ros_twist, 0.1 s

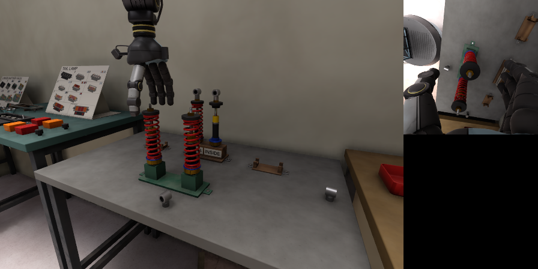R 657 127 250, 1 0 -100, 99 13 1, 142, tips 0 -84 177, 30 81 178, 0 81 179, -30 80 178. Camera 141 -244 343, 89 35 -30, 37 -93 0

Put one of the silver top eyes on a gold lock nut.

twist: {linear: {x: -0.041, y: 0.006, z: 0.113}, angular: {x: 0.00, y: 0.00, z: -0.15}}
gripper: {position: 0.126}
thumb: {thumb_x: 0.000, thumb_y: 0.024, thumb_z: 0.001}
index: {index_x: 0.000, index_y: -0.035, index_z: 0.001}
middle: {middle_x: 0.000, middle_y: -0.033, middle_z: 0.001}
ring: {ring_x: 0.000, ring_y: -0.038, ring_z: -0.001}
